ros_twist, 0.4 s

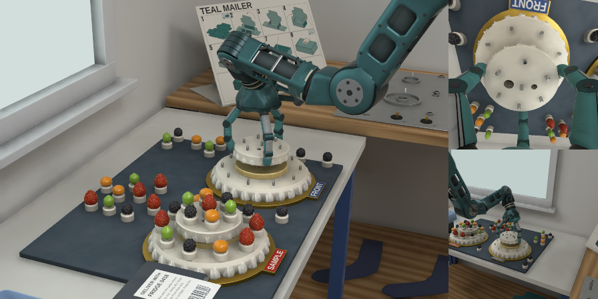R 484 -37 102, 0 1 -100, 14 99 1, 117, tips 0 -75 152, 60 35 153, -49 28 153. Base. Camera -253 1100 684, 54 -74 -40, -81 -59 1

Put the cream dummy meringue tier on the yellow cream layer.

twist: {linear: {x: 0.000, y: 0.001, z: -0.027}, angular: {x: 0.00, y: 0.00, z: 0.00}}
gripper: {position: 0.102}
thumb: {thumb_x: 0.000, thumb_y: 0.000, thumb_z: 0.000}
index: {index_x: 0.002, index_y: 0.002, index_z: 0.000}
middle: {middle_x: 0.000, middle_y: 0.000, middle_z: 0.000}
cmd_vel: {linear: {x: 0.000, y: 0.000}, angular: {z: 0.000}}
